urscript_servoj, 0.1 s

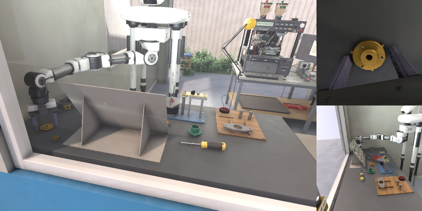R joints 53 89 -91 48 -90 88 -50, 841 -332 17, 0 0 -100, -71 70 0, 70. Torso joints 625. Base. Camera 1501 337 517, -89 -18 -43, -22 97 4
servoj([0.9246, 1.5557, -1.5911, 0.8391, -1.5663, 1.5446, -0.8807])
rq_move(93)
set_torso([0.625])
set_base([0.000, 0.000, 0.0000])

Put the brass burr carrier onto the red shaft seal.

servoj([0.9288, 1.5531, -1.5922, 0.8461, -1.5677, 1.5406, -0.8773])
set_base([0.000, 0.000, 0.0002])
